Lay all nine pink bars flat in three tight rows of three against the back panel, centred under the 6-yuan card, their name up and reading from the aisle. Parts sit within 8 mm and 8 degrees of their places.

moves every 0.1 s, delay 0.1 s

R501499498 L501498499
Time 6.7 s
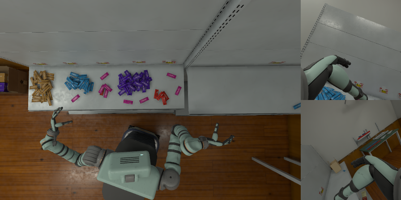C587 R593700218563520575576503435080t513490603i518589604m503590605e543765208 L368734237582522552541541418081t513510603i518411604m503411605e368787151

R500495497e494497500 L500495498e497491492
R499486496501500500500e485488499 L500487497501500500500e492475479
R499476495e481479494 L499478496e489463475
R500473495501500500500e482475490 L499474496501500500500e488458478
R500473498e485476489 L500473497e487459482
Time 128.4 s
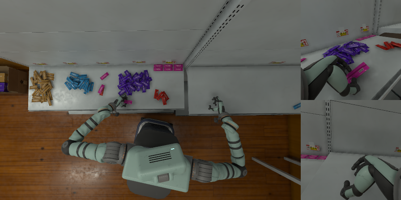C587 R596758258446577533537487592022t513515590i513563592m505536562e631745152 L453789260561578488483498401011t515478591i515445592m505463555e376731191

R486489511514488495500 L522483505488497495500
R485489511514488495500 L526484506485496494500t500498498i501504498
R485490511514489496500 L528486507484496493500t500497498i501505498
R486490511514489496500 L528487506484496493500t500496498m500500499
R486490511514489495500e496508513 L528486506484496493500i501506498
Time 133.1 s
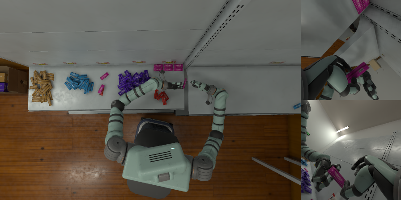C587 R562745287419548534457412522022t513515590i513563592m505536562e607763199 L553749285588453498454414523012t515478591i515445592m505463556e442758250

R491506508495489505500e481495526
R487506506496492503500e480499520
R484506504498496501500e480503513
R486505502
R490503501t500502500i500497500
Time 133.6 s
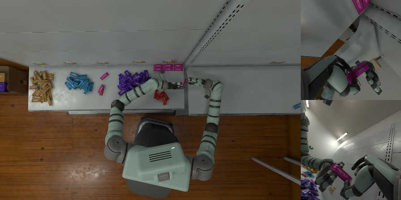C587 R555749291411543515461411522022t513515590i513563592m505536562e597762211 L553749285588453498454414523012t515478591i515445592m505463556e442758250

R494501500t501504500i501495500
R497499499t501504500i501495500
Rt501504500i501495500
Ri500495500
Rt500502500i500495500
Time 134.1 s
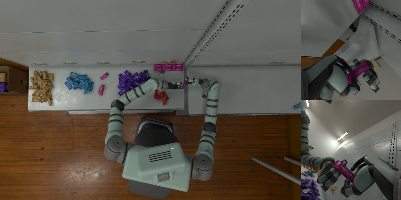C587 R553750291411543515461411522014t514520590i515557592m505536562e596763211 L553749285588453498454414523012t515478591i515445592m505463556e442758250

Rt499497500i500495500
Rt499500499i500499499
Rt500503499i501497498m500500498
Rt501505499i501496498m500500497
Rt501506499i501494498
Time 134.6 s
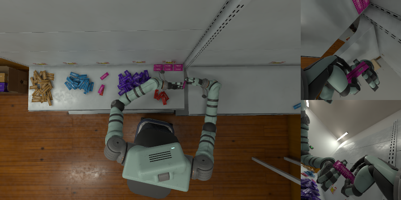C587 R553750291411543515461411522013t514520590i515554592m505536562e596763211 L553749285588453498454414523012t515478590i515445592m505463556e442758250

Ri501492497m500500497
Rt500505498 Lt500499500i500501500
Rm500500497 Lt500501500i500499500
Li500498500
Lt500503500i500497500
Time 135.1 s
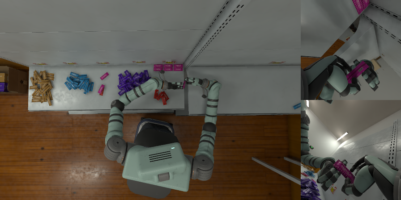C587 R553750291411543515460411522011t514521591i514555592m505537557e596763211 L553749285588453498454414523012t515478591i515445592m505463556e442758250

Rm500500498 Lt500503500i500497500
Lt499506500i499494500m500500501
Li499494500m500501504
Rm500501498 Lt499502500m500500504
Lm500500504
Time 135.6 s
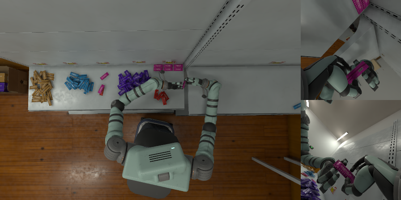C587 R553750291411543515461411522011t515522591i514555592m505537554e596763211 L553749285588453498454414523021t514484591i514438592m505463557e442758250

Lm500500503
hold
Lm500500502
L499499499m500500501
L497500499
R499499500499501500500 L491503499
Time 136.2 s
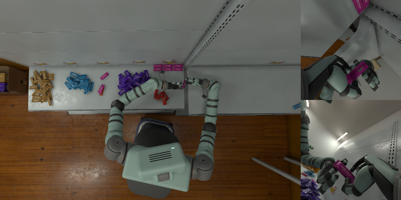C587 R553750291411543515461411522012t515522591i514555592m505538553e596763211 L553749285588453498454414523022t514484591i514436592m505463562e441758250

R499500501498503499500 L484506499
R499502503496506497500 L477508500502500501500
R499505505493510495500 L473508500504500502500
R499509507491512493500 L472504500508502504500
R499510508491513492500 L473499500512503506500
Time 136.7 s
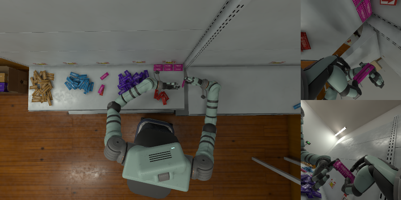C587 R553753294416550521459416535012t515522591i514555592m505538553e598765207 L542754285589455496457412520022t514484591i514436592m505463562e431759247

R499511509491514492500 L474497500515503508500
R499512509490514492500 L474497500516503509500
R499512509490514493500 L474497500516503509500
R499512508491514493500 L474497500516503508500
R499513508491514492500 L474498500516504508500
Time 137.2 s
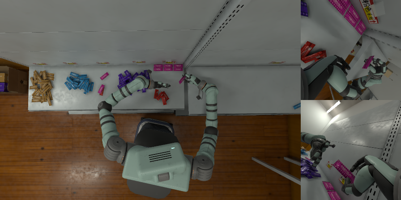C587 R553760299429565529459429558012t515522591i514555592m505538553e600765204 L528754285594471482471404497022t514484591i514436592m505463562e420752248

R500513509490514492500 L474498500515504509500e483489498
R499514509490513492500 L474498500515503509500
R499515508490513492500 L475498500516503508500
R499514508490514492500 L475498500516503508500
R499514509491514492500e487502508 L474499500516503508500
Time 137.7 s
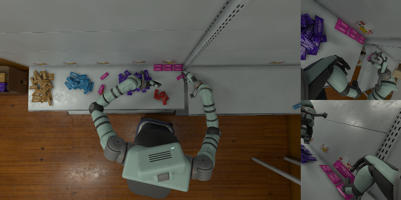C587 R553771305450581531470450581012t515522591i514555592m505538553e603763205 L513754285595497470487407467022t514484591i514436592m505463562e407743245

R499515509491514492500t498505498e482504510 L474499500515504508500
R499516509490514492500e481503511 L475498500515504509500
R500517509490514492500 L475499500516503509500
R500517509490514492500 L474499500516503508500
R500517508491513492500 L475500499516503508500
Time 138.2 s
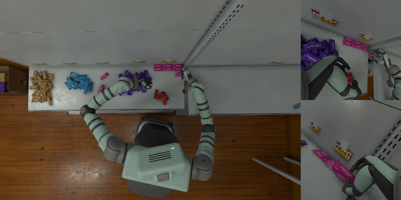C587 R553780310469591526485468594012t514522591i514555592m505538553e595764210 L499755285592520467498418443022t514484591i514436592m505463562e399738241

R500515507492511493500 L475499499516503509500
R500510504495508495500 L475500500515503509500
R500504501498504497500 L475500500515503509500
L475500499516503509500
R500499499 L475500499516503508500e487494483
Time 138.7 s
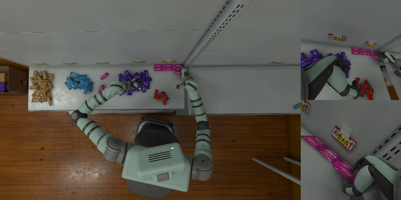C587 R553787314483597519499481598012t513522591i514555592m505538553e587764214 L484757286585544472506439421022t514484591i514436592m505463562e389730233

L475500499515503508500e488496482
L475501499515503509500e489493483
L476501500516503509500
L476501499516503508500
L475502499516503508500
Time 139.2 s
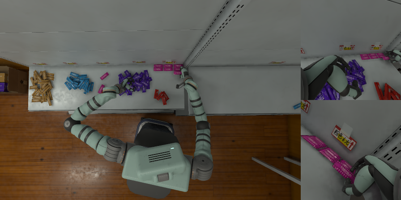C587 R553787314483597519499481598012t513522591i514555592m505538553e587764214 L468759286573566486508471405022t514484591i514436592m505463562e380724220

L476502499515503509500
L477502499514503508500
L480503499513502507500
L487502499509501505500
L494500499504501502500
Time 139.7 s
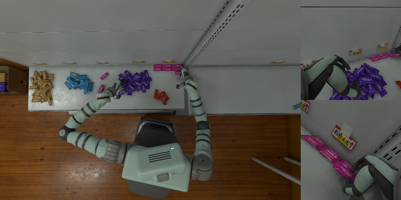C587 R553787314483597519499481598012t513522591i514555592m505538553e587764214 L456761287563578501506496400022t514484591i514436592m505463562e377723210

hold
hold
hold
hold
hold
R501498499 L501498498
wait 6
R501500498
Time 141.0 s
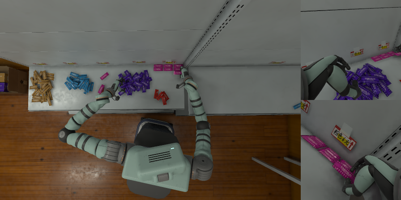C587 R553787314483597519499481598012t513522591i514555592m505538553e587764214 L454761287562579503505500400022t514484591i514436592m505463562e376723209

R501502499
R501506499
R501509499t499504498i501494497
R501508499t500501499i501498499
R501506500500501501500t500499500i500501500
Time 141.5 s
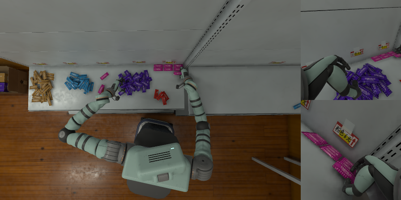C587 R553792314483597519499481598012t513522591i514555592m505538553e586765214 L454761287562579503505500400022t514484591i514436592m505463562e376723209

R501503499t500498500i500501500
R500500499500500500500t499497500i499502500
Rt500494500i499507500m500499503
Rt500495500i499506499m500500505
Rm500500506
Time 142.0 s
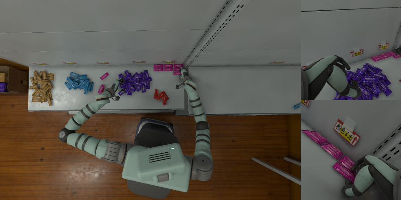C587 R553793314483597519500481598018t513518590i514561592m505537555e586765214 L454761287562579503505500400022t514484591i514436592m505463562e376723209

Rt501497500m500500505
Rm500500504
Rt501497501m500500503
hold
R501498499 L497499500500498500500
R501496499 L492500502500496500500
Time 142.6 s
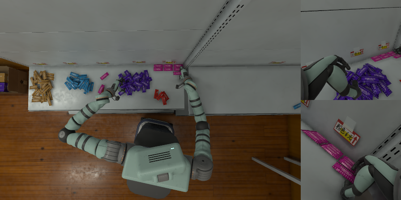C587 R553793314483597519500481598021t514516590i514562592m505537562e586765214 L454761287562579503505500400022t514484591i514436592m505463562e376724208

R501491498 L479504507500492500500
R502485495i500501500 L466508512501487501500
R505477487499501502500t500501500 L458512515501484501500
R509472479499502503500t499501500 L454515517500483500500
R515470470499503504500 L454518517500483500500
